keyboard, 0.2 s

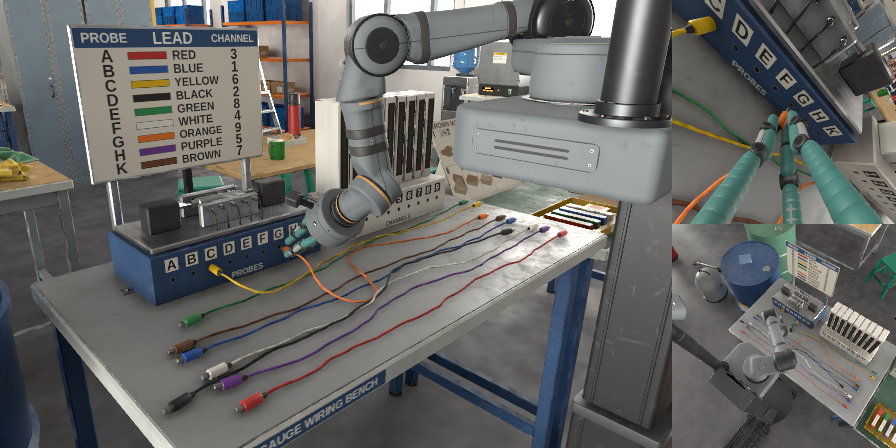R -91 422 1049, -53 60 60, -40 -80 45, 18. Base. Camera 480, 0 33 94, 100 0 0

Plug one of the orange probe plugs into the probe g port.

> a1 w1 x18
